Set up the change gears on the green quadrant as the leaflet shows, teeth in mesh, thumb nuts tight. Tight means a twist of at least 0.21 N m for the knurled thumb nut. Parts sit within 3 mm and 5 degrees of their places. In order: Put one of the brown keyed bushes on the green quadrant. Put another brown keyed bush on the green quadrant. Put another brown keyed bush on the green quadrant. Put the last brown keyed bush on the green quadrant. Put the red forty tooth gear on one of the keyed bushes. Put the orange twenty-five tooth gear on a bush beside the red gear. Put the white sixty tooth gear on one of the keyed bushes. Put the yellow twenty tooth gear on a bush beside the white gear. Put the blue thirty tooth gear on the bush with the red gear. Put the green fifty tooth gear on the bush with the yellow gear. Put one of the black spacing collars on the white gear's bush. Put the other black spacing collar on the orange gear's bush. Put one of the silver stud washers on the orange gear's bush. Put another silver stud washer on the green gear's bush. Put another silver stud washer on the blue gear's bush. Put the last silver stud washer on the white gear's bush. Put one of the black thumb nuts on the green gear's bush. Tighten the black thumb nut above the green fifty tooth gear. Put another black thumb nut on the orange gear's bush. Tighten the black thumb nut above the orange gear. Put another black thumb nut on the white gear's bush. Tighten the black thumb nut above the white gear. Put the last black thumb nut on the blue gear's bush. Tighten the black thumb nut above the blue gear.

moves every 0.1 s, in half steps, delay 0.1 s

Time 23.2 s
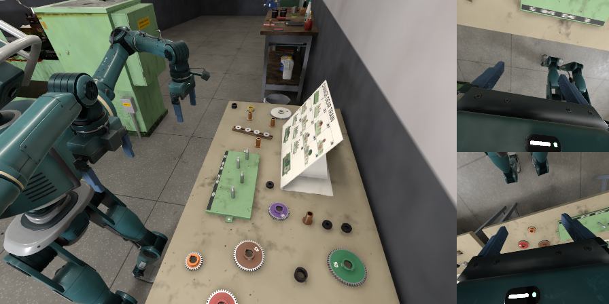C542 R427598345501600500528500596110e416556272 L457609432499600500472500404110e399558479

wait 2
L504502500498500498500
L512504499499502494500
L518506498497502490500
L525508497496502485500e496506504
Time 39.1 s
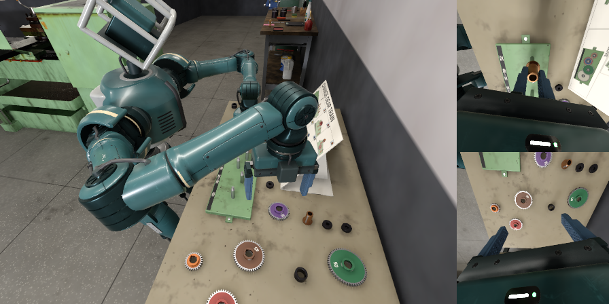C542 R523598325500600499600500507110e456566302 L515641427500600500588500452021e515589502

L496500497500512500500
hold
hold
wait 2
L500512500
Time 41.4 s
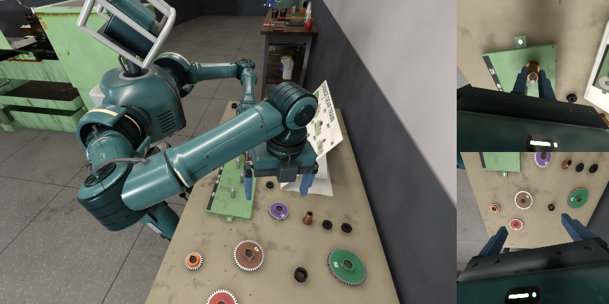C542 R523598325500600499600500507110e456566302 L515659427499600499585500447031e515597501

hold
hold
hold
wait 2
L500482500
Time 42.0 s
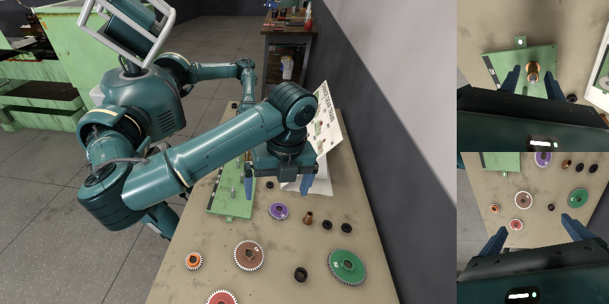C542 R523598325500600499600500507110e456566302 L515659427500600499585500447050e515597501

L500462502
L505446507500494500500
L511442518502482500500
L526458546502460500500
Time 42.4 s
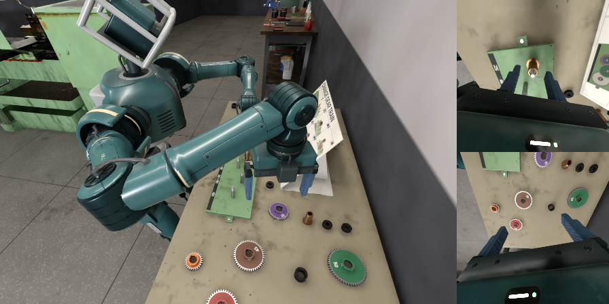C542 R523598325500600499600500507110e456566302 L516651428500600499587500451050e515592504

L539480571500440500500
L545494582500430500500
L547498584500428500500
L547500582500428500500
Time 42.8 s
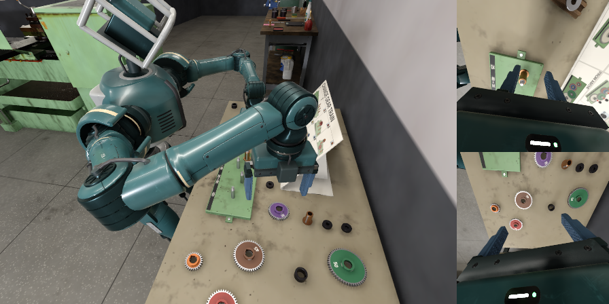C542 R523597326500600499600500507110e456566302 L524646443499600499600501494050e508591518

L547502582500428500500
L547502584502426500500
L545500584502428500500
L545500582500428500500e468492539
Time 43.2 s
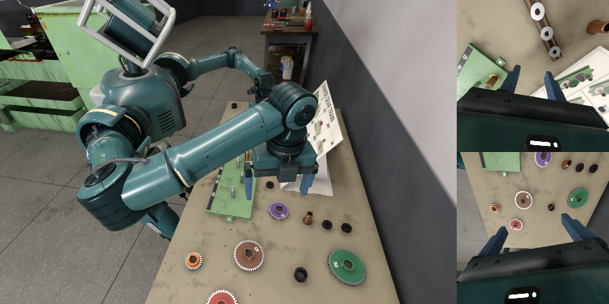C542 R523598325500600499600500507110e456566302 L534646462499600499587501549050e499592529

L547500584500428498500
L548504587502430498500
L548512587500432500500
L544522580500448500500
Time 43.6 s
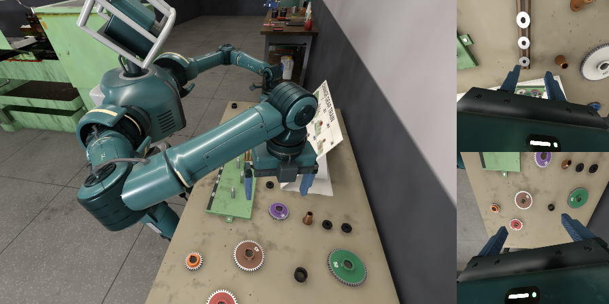C542 R523598325500600499600500507110e456566302 L545647480500600499549501587050e493591536

L538530566500466500500
L526528546502482500500
L513520525502494498500
L504510509
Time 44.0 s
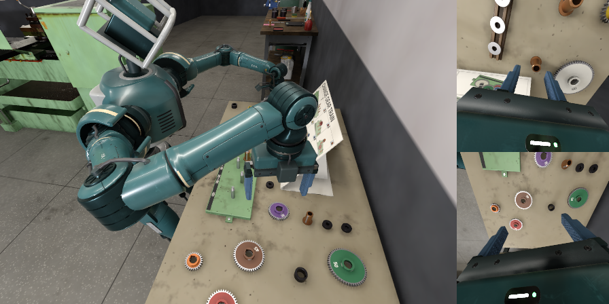C542 R523598325500600499600500507110e456566302 L552653493499600499528501596050e492593537

L502504502
L500500500500500500500
hold
hold
L500522498500494500500
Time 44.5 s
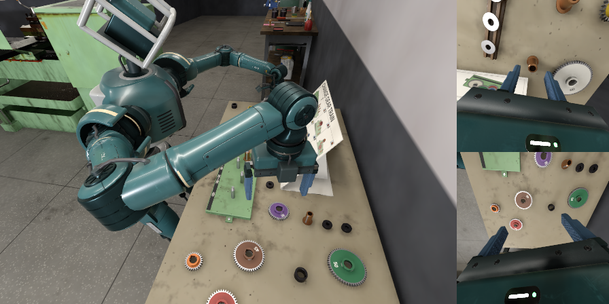C542 R523598325500600499600500507110e456566302 L552654494500600499528501596050e491593537

L502544498500488498500
L502546500
L500534500498496500500
L498520500
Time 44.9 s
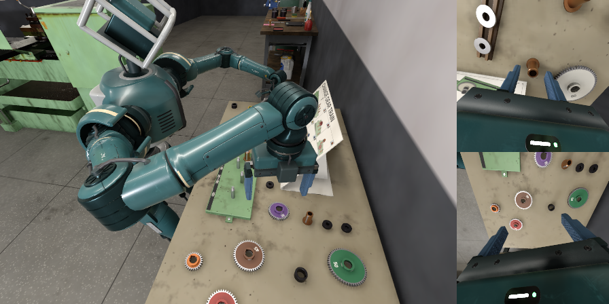C542 R523598325500600499600500507110e456566302 L553661494500600499522501598050e492596537

L500506500500500500500
hold
L500500500500500500460
L500500500500500500460
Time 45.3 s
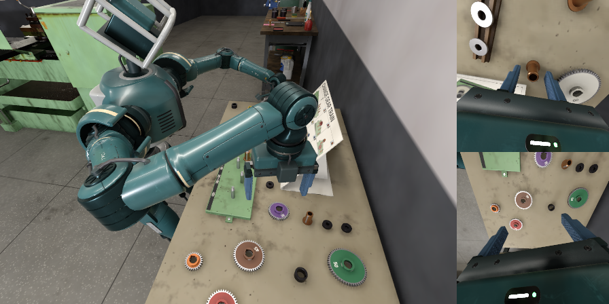C542 R523598325500600499600500507110e456566302 L553663494500600499521501598050e492596536

L500500500500500500460
L500500500500500500461
hold
hold
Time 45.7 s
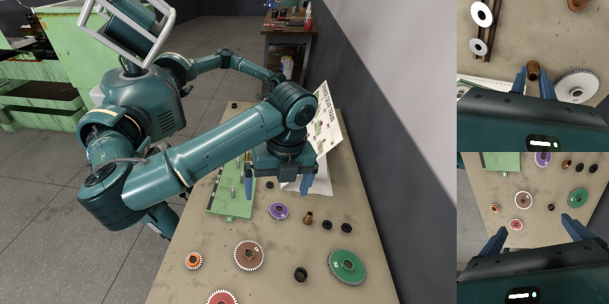C542 R523598325500600499600500507110e456566302 L553663494500600499521501598021e492596536

hold
hold
L500478500
L498454498500502500500
L496424491500506500500
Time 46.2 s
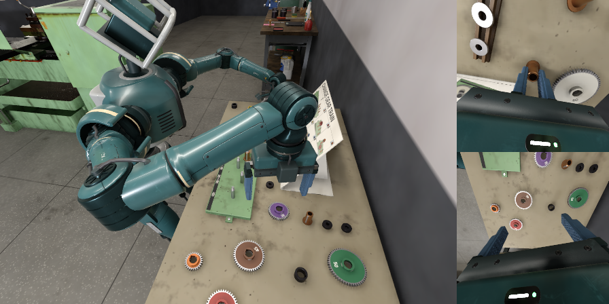C542 R523598325500600499600500507110e456566302 L553660494500600499522501598021e491595537

L488406477500514500500e502468502
L471418452500530500500
L454446424502546500500
L447474406502556500500
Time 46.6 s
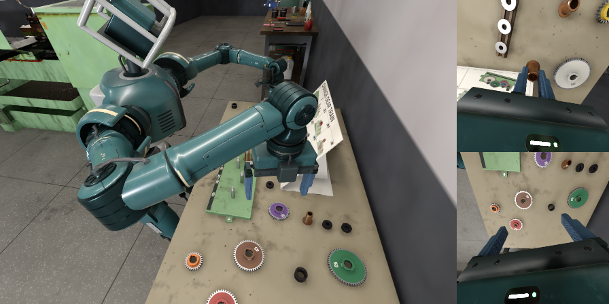C542 R523597325500600499600500507110e456566302 L548643486501600499538501592021e493590536

L442492399500562500500
L440500399500564502500
L440500399500562502500e541496455
L441500397500562502500e545494448
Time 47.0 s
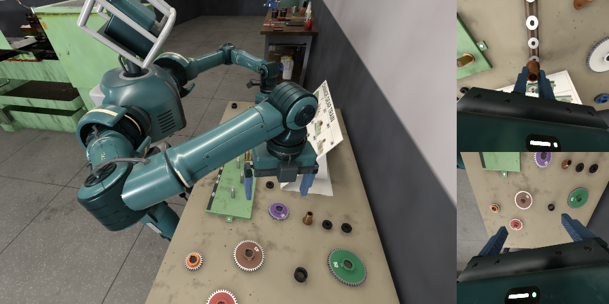C542 R523597326500600499600500507110e456566302 L535641464500600500576500565021e500589528

L441500397498562500500e547498438
L441500397498564500500e546498431
L440500399500564500500e546494421
Re498500500 L440500399500562502500
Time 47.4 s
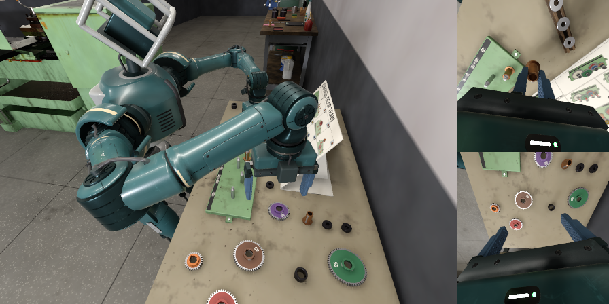C542 R523598325500600499600500507110e456567302 L521641441500600500598500522021e511588513

L440500399500560502500
L443500405498558500500
L449502417498552500500
R500500500 L465498440500536502500
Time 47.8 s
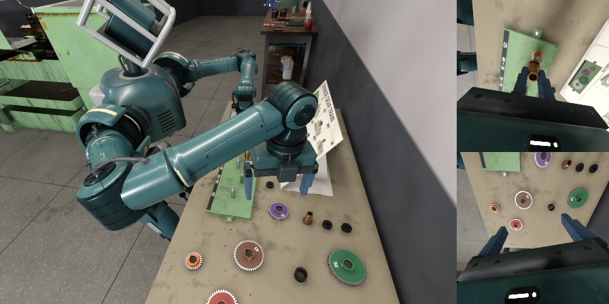C542 R523598325500600499600500507110e456566302 L509641420500600500597500476021e518587492

L480498466500520502500
L492500486498508500500
hold
L500500500500500500500
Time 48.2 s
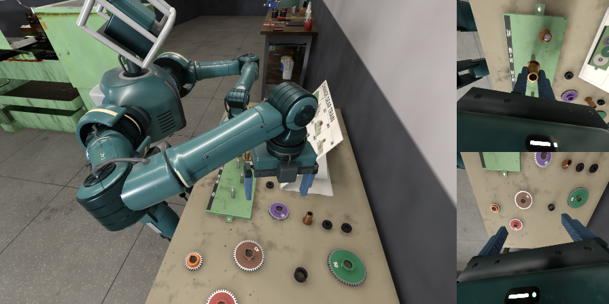C542 R523598325500600499600500507110e456566302 L505641413500600499593500463021e519588487

hold
hold
hold
L500510502500496500500
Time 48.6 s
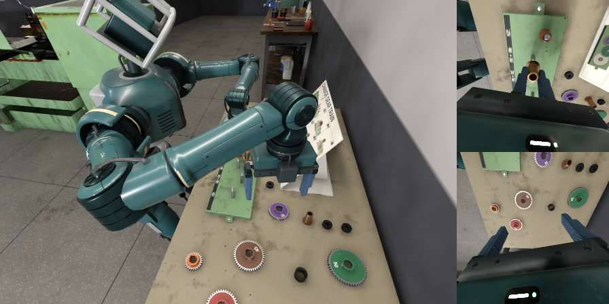C542 R523598325500600499600500507110e456566302 L505641413500600500593500463021e519588487

L502522502500494500500
L502526502
L500524500500498500500
L498528500
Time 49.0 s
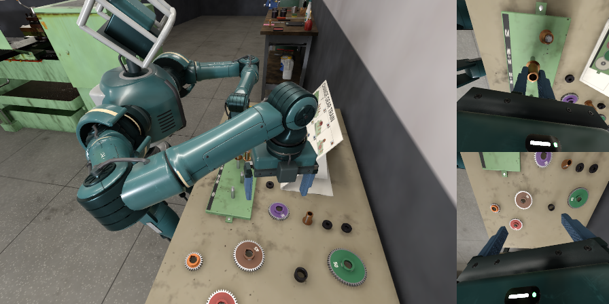C542 R523598325500600499600500507110e456566302 L505646414499600500594500466021e519590487

L500536500
L500544500
L500550500
L500540500
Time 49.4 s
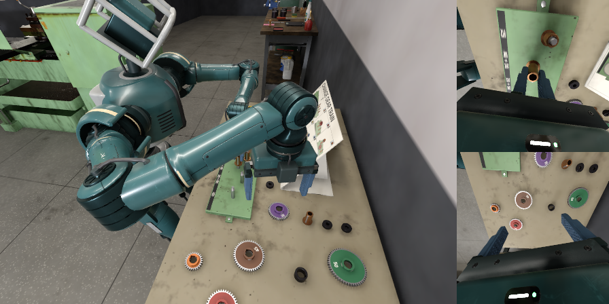C542 R523598325500600499600500507110e456566302 L505656413499600500594500466021e519596487

L500526500
L500512500
hold
hold
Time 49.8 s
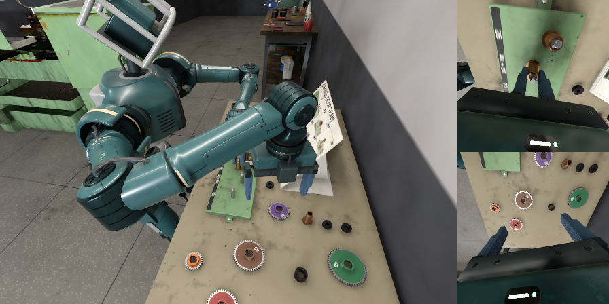C542 R523598325500600499600500507110e456566302 L505659413499600499594500466021e518597487

hold
hold
L500502500500500500529
hold
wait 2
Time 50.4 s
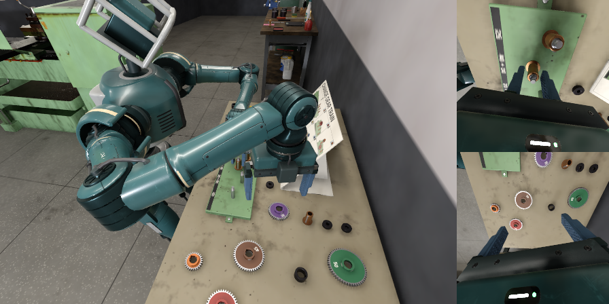C542 R523598325500600499600500507110e456566302 L505659413499600499594500466043e518598487

hold
hold
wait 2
L500476500
L499454504
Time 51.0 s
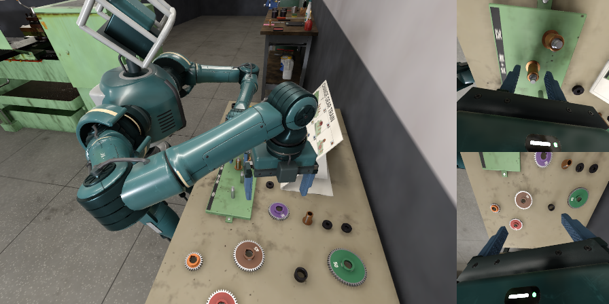C542 R523598325500600499600500507110e456566302 L505657413500600499594500466050e518596487

L504444521500504500500
L510446545500508500500
L515464578500514500500
L522484608502520500500
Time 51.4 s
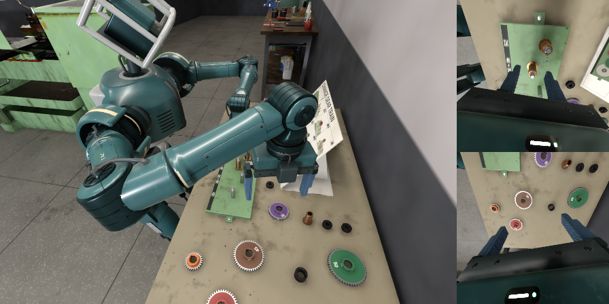C542 R523598325500600499600500507110e456566302 L507647423500600499592500460050e517591498

L524496619500522500500
L524500619500520500500
L522500618502520500500
L522500618502522500500
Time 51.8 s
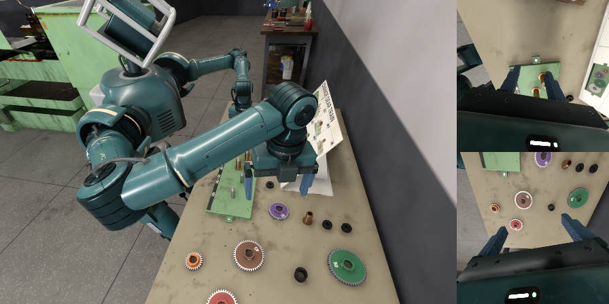C542 R523598325500600499600500507110e456566302 L512646450500600499584499446050e503591524

L524500619502522500500
L524500621502522500500
L522502620502520500500
L522502618502520500500
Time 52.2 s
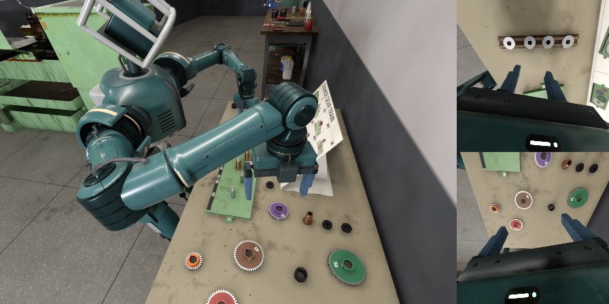C542 R523598325500600499600500507110e456566302 L517646476500600499574499433050e483591543

L524502619502522500500
L522508616500520500500
L520520608500516500500
L519530591502512500500
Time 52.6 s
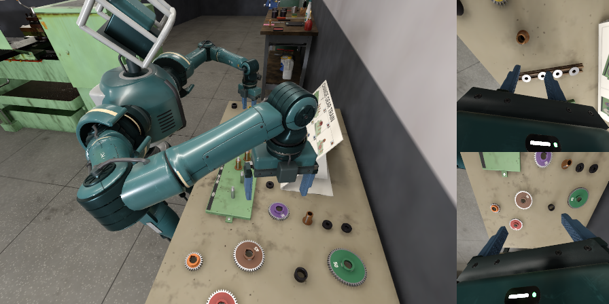C542 R522598325500600499600500507110e456566302 L522648501500600498564499423050e466591551

L513530562
L506522534
L503512515
L501504504
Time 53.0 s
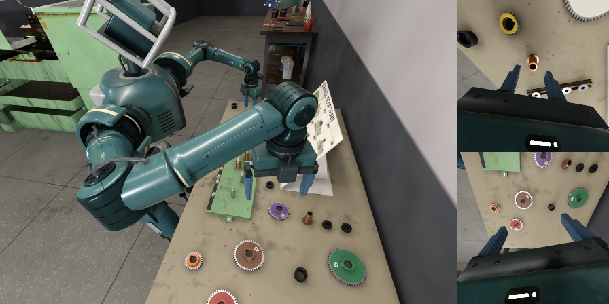C542 R523598325500600499600500507110e456566302 L524653510500600499562499422050e462591552

hold
L500500498500502500500
hold
hold
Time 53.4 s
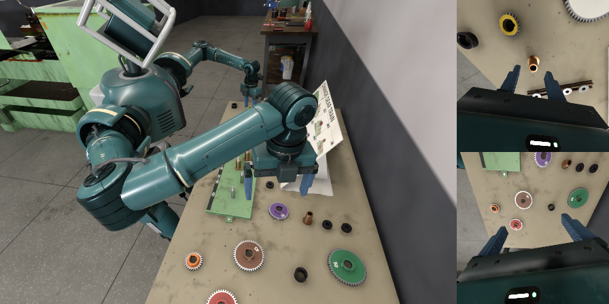C542 R523598325500600499600500507110e456566302 L524653510500600499561499421050e462591552

hold
L500522500
L500544498
L500548498
L500536500500498498500
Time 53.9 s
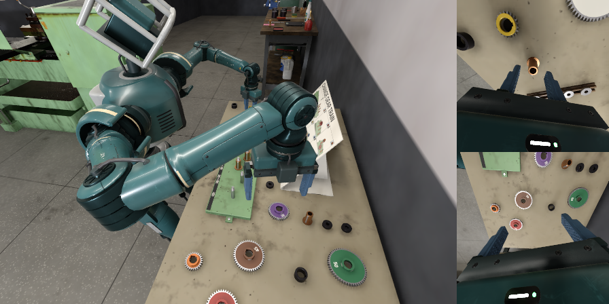C542 R523598325500600499600500507110e456566302 L524660510500600499561499421050e463592552

L500520500
hold
hold
L500500500500500500460
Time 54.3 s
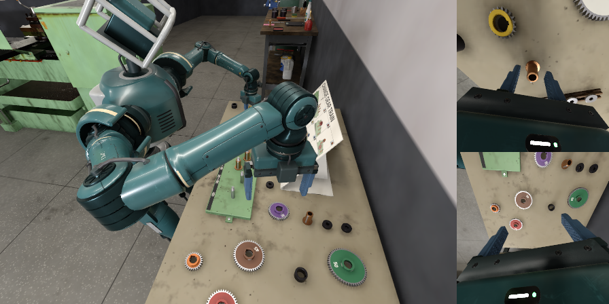C542 R523598325500600499600500507110e456566302 L524663510501600499562499422050e464592552

L500500500500500500460
L500500500500500500460
L500500500500500500460
hold
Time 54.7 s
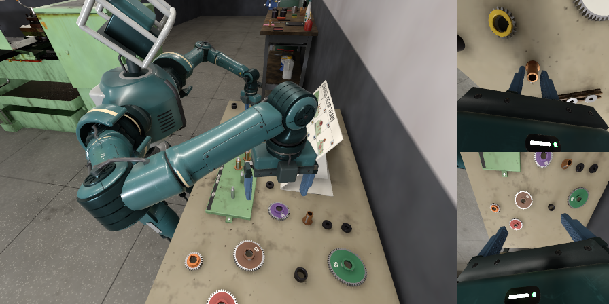C542 R523598325500600499600500507110e456566302 L524663510501600499562499422022e464592552

hold
hold
hold
L500478500
L500454500
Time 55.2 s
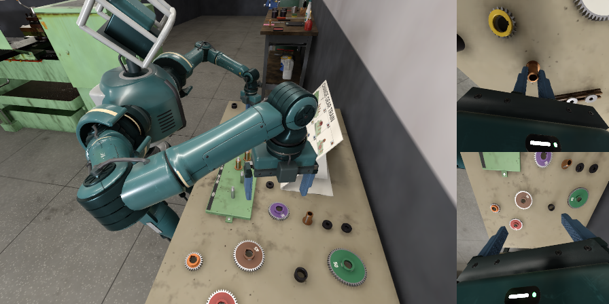C542 R523598325500600499600500507110e456566302 L524662510501600499562499422020e463592552

L500424490
L497406475500496500500
L492420446500490502500
L488446414500486502500
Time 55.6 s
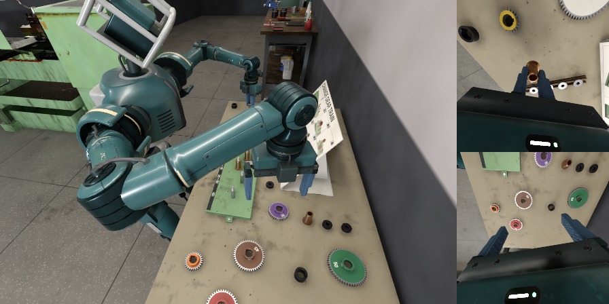C542 R522597325500600499600500507110e456566302 L523644504501600499565499424020e465591552

Re500502500 L488474394500482500500e566494474
L486492385498480500500
L486498385498480500500
L484500383500480500500
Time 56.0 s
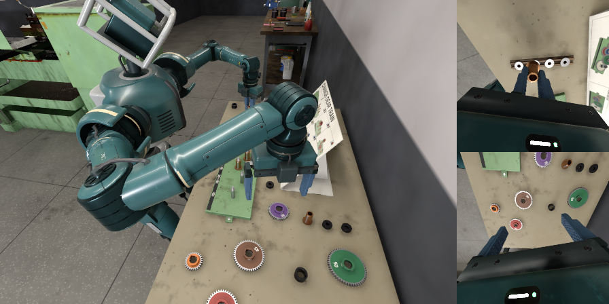C542 R523598325500600499600500507110e456566302 L520641480500600499575499434020e481590544

L484500383500480500500
L484500383498480500500e585494429
L484500383498480500500e584490414
L484500385498480500500e577494405
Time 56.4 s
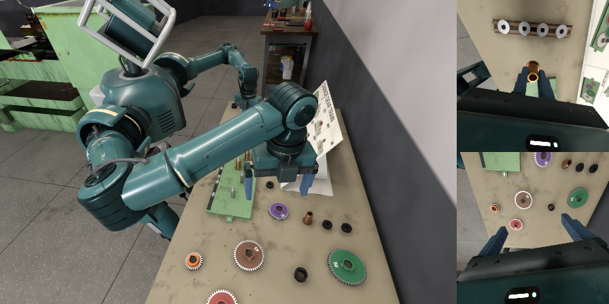C542 R523597325500600499600500507110e456566302 L516641454500600500584500446020e501588527

L484500385498480500500e568496399
L486500385498480500500e559496395
L486498383498480500500e550494389
L484498383498480500500
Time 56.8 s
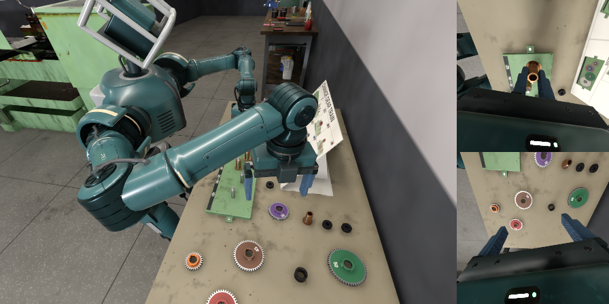C542 R523598325500600499600500507110e456566302 L513641428500600500591500459020e515587503

L484500385498480500500
L483500387498480500500
L486500393498480500500
L488500406498482500500
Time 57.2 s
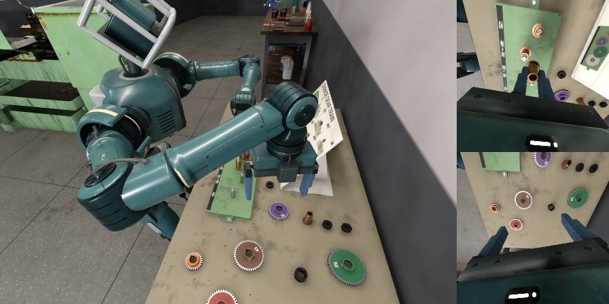C542 R523598325500600499600500507110e456566302 L509641404500600500597500474020e519587478

L492500435498488500500
L497500463500494500500
L499500484
hold
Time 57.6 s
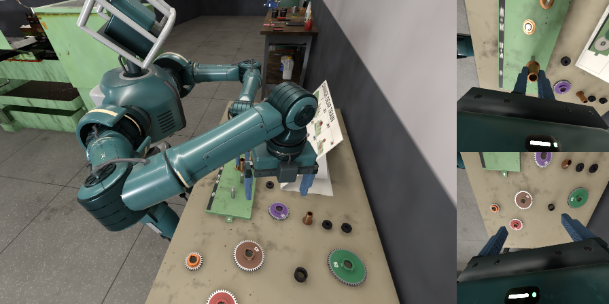C542 R523598325500600499600500507110e456566302 L508641394500600500598500480020e519587468

L502500500498500500500
hold
hold
hold
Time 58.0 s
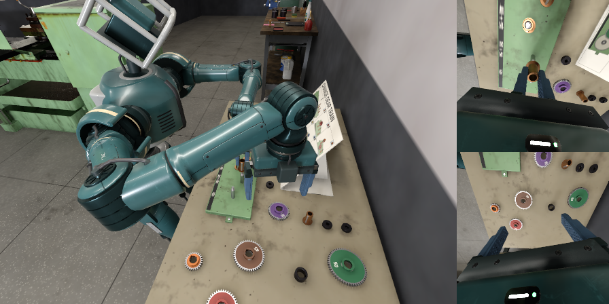C542 R523598325500600499600500507110e456566302 L508641394500600499598500480020e519587468

L500512502502498500500
L502524502502496500500
L502526500
L500524500
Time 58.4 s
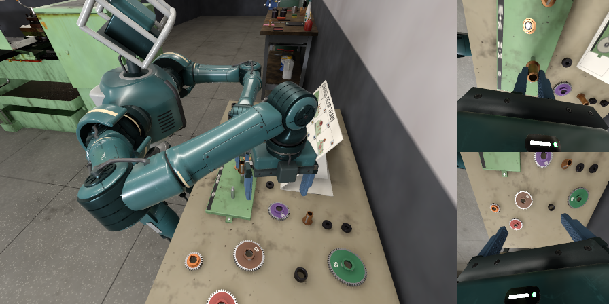C542 R523598325500600499600500507110e456566302 L508645394499600500598501481020e519589468

L500528500
L500534500
L500544500
L500548500
